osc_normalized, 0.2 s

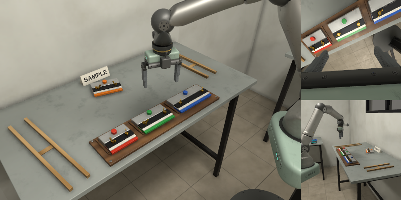R 580 9 234, 1 0 -100, -88 -48 -1, 110. Camera 481 813 768, 13 -78 -61, -99 -17 0

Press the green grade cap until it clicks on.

[-0.017, 0.014, 0.038, 0.000, -0.004, 0.087, -0.99]
